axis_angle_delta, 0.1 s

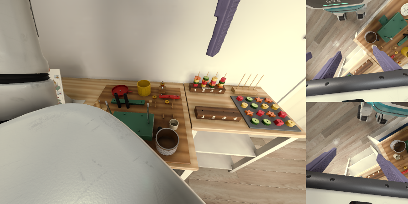R 320 -191 453, 0 0 -100, 0 100 0, 128. L 309 63 496, 0 0 -100, -6 100 0, 98. Base. Head 46 45. Camera 126 58 550, 49 51 -71, 72 -69 0

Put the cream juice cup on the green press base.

right position: 0.0 0.0 0.0
left position: 1.3 1.7 -4.1; rotation: 0.00 0.00 1.00 6.0; gripper: 6.5
head: 0.0 -0.1
